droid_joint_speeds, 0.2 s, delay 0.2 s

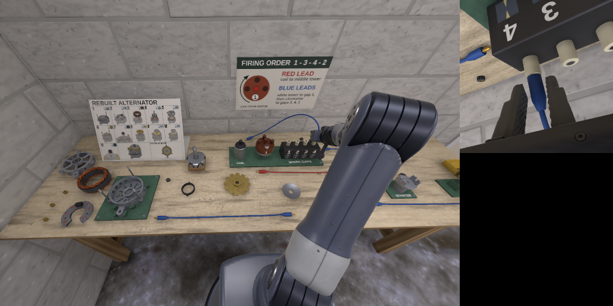R joints 32 40 83 48 18 -60, 620 -287 124, 70 -16 -70, 22 97 0, 23. Torso joints 436. Base. Head -2 46. Camera 22 149 663, 69 -3 -72, -4 -100 0

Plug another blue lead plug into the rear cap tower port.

[0.01, -0.27, 0.15, -0.13, 0.24, 0.36, 0.74, 0.000, 0.000, 0.000, 0.00, 0.00, 0.00]
